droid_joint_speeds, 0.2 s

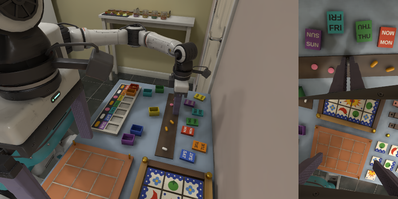R joints 122 52 -83 119 -55 108 -107, 318 -209 224, 0 0 -100, 0 -100 0, 128. L joints 85 37 -81 85 -94 95 -130, 523 200 18, 0 0 -100, 3 -100 0, 8. Torso joints 245. Base. Camera 474 -357 504, -9 78 -62, 99 14 3

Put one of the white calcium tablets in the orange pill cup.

[0.00, 0.00, 0.00, 0.00, 0.00, 0.00, 0.00, 0.00, 0.12, 0.00, 0.06, 0.01, 0.09, 0.14, 0.04, 0.95, 0.000, 0.000, 0.000, 0.00]
